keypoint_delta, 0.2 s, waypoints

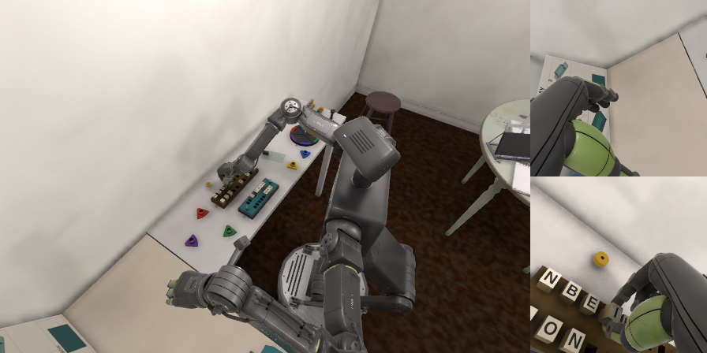R -184 1037 824, -3 100 2, -82 -4 57, 5, tips 15 31 124, 16 60 125, 6 44 71, -10 40 63, -21 40 57. L -157 708 215, 0 100 0, 94 0 -33, 96, tips 15 12 123, 21 -106 124, 4 -106 125, -13 -107 122, -28 -104 102. Base. Camera 1087, 0 77 64, 100 0 0

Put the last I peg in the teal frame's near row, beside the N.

R500483500496500503505500496t502518494i503483494m500500497r500500498l501501498 L501500500499500500499500500 B500500500
